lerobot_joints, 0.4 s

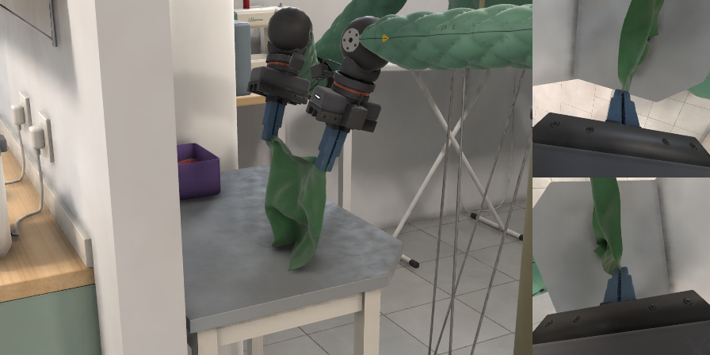R joints 32 23 -55 118 33 -91 -37, 629 63 203, 29 29 -91, 92 17 35, 2. L joints 49 66 -75 129 48 -70 -15, 595 277 202, 31 -10 -95, -94 -16 -29, 2. Torso joints 891. Base. Camera 1019 1442 560, -25 -92 -30, -96 27 -2
{"right_j1.pos": 32.4, "right_j2.pos": 22.8, "right_j3.pos": -55.1, "right_j4.pos": 118.2, "right_j5.pos": 33.4, "right_j6.pos": -91.1, "right_j7.pos": -37.0, "right_grip.pos": 2, "left_j1.pos": 49.4, "left_j2.pos": 65.6, "left_j3.pos": -75.2, "left_j4.pos": 129.5, "left_j5.pos": 48.2, "left_j6.pos": -70.3, "left_j7.pos": -14.7, "left_grip.pos": 2, "t1.pos": 891.0, "forward.pos": 0.0, "left.pos": 0.0, "turn_left.pos": 0.0}

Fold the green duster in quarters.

{"right_j1.pos": 31.1, "right_j2.pos": 24.1, "right_j3.pos": -55.6, "right_j4.pos": 124.6, "right_j5.pos": 30.9, "right_j6.pos": -92.4, "right_j7.pos": -34.3, "right_grip.pos": 0, "left_j1.pos": 48.6, "left_j2.pos": 68.4, "left_j3.pos": -74.6, "left_j4.pos": 135.7, "left_j5.pos": 45.8, "left_j6.pos": -72.3, "left_j7.pos": -11.2, "left_grip.pos": 0, "t1.pos": 891.0, "forward.pos": 0.0, "left.pos": 0.0, "turn_left.pos": 0.0}
